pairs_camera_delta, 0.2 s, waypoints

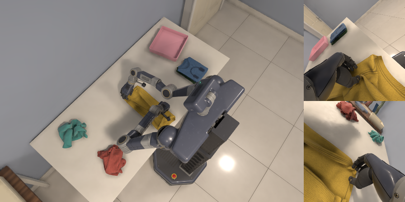R -182 -40 1905, -2 41 91, -63 70 -33, 27, tips 15 28 124, 21 71 125, 4 70 125, -13 66 122, -28 68 109. L 99 82 1849, -2 41 91, -63 70 -33, 23, tips 15 -27 124, 21 -66 126, 4 -66 125, -13 -66 121, -28 -68 109. Base. Camera 1747, 2 -41 -91

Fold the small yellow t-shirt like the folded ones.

R: position x=+5 y=-5 z=+2 rotation rx=+0.0 ry=+0.3 rz=+0.4 grip=-1 thumb thumb_x=+0 thumb_y=+0 thumb_z=+0 index index_x=-1 index_y=-1 index_z=+1 middle middle_x=+0 middle_y=-1 middle_z=+1 ring ring_x=+0 ring_y=+0 ring_z=+0 little little_x=+0 little_y=+0 little_z=+0 | L: position x=+5 y=-5 z=+3 rotation rx=+0.1 ry=-0.1 rz=+0.0 grip=+1 thumb thumb_x=+0 thumb_y=+0 thumb_z=+0 index index_x=+0 index_y=-1 index_z=-1 middle middle_x=+0 middle_y=+0 middle_z=+0 ring ring_x=+0 ring_y=+0 ring_z=+0 little little_x=+0 little_y=-1 little_z=+0 | base forward=+0 left=+0 turn_left=+0.0
